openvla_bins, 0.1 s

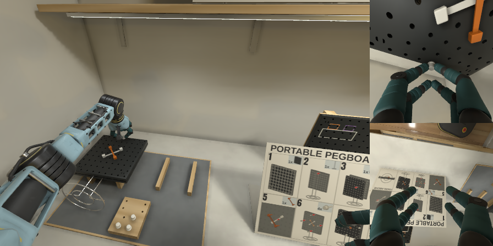R 318 193 304, 2 58 81, -100 -2 4, 55, tips 19 -36 131, 19 35 131, -19 36 131, -19 -36 131. L -289 46 828, -11 50 86, -97 14 -20, 8, tips 19 12 131, 19 -12 131, -19 -6 129, -19 7 129. Base. Head 21 34. Camera 1486, 0 -82 -57

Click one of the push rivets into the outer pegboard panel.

128 128 128 128 128 128 127 128 128 128 128 128 128 128 128 128 128 128 128 128 129 128 128 128 128 0 128 128 128 128 128 128 128 128 128 128 128 128 128 128 128 128 128
